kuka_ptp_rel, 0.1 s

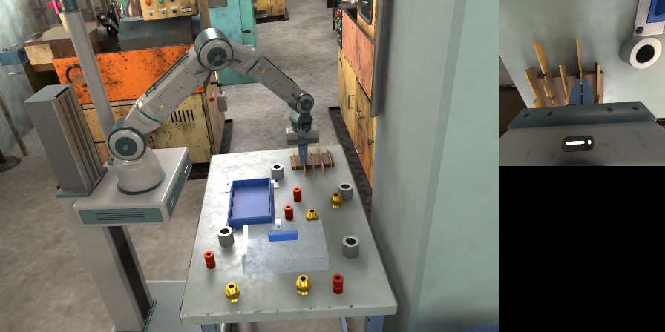R joints -10 47 13 91 -14 43 116, 594 185 37, 0 0 -100, -100 -7 0, 2. Torso joints 566. Base. Camera 598 -1079 796, -14 84 -52, 99 9 -11

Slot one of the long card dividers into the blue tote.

PTP_REL {A1 0.15, A2 -0.95, A3 0.13, A4 0.02, A5 0.31, A6 0.90, A7 -0.27}
GRIP(0.4)
